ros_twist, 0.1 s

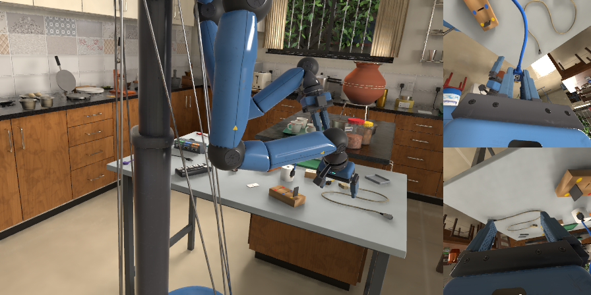R 472 -114 123, 43 35 -83, -63 78 0, 94. L 465 21 284, 22 -37 -90, 97 -2 24, 19. Base. Camera -157 -1014 556, 23 93 -30, 97 -23 6

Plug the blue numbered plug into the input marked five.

right_twist: {linear: {x: 0.000, y: 0.000, z: 0.000}, angular: {x: 0.00, y: 0.00, z: 0.00}}
right_gripper: {position: 0.094}
left_twist: {linear: {x: 0.006, y: -0.023, z: -0.006}, angular: {x: 0.04, y: 0.01, z: -0.19}}
left_gripper: {position: 0.000}
cmd_vel: {linear: {x: 0.000, y: 0.000}, angular: {z: 0.00}}
